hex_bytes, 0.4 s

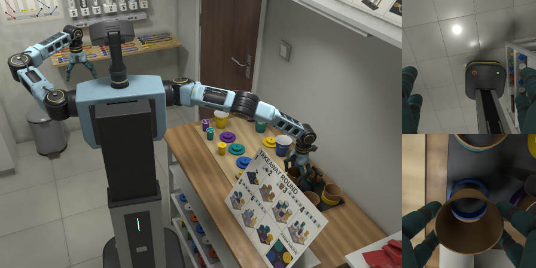R 441 1106 1165, 0 100 1, 52 1 -85, 59, tips 19 -38 131, 19 38 131, -19 38 131, -19 -39 132. L -581 877 1608, 0 100 0, 97 0 23, 112, tips 19 66 131, 19 -66 131, -19 -66 131, -19 66 131. Base. Camera 1207, 1 61 79, 100 -2 0

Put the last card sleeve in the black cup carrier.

7FC7FD7FC80080080098D8008008008008008008008008008008008008057F8804800800800000800800800800800800800800800800800800800800800
